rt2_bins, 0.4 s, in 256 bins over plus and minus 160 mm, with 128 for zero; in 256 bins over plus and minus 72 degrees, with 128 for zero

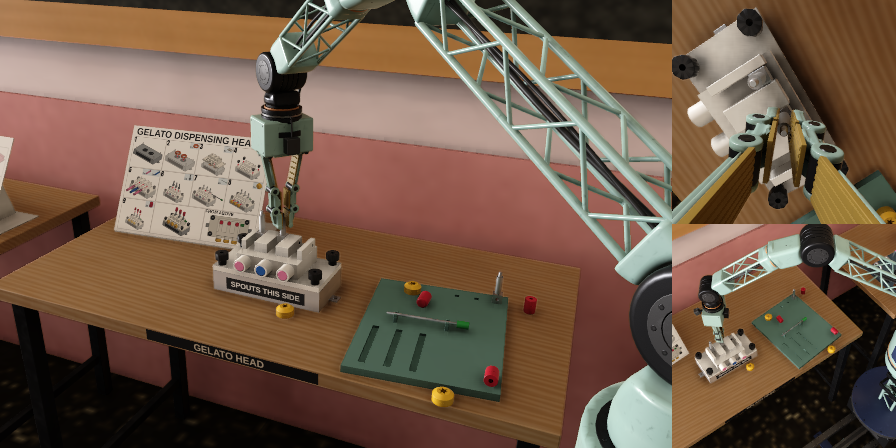R 817 -558 169, 0 0 -100, -64 -77 0, 12. Base. Camera 206 712 765, 32 -86 -40, -93 -36 2

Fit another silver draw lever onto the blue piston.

0 128 128 125 128 128 128 244 128 128 128
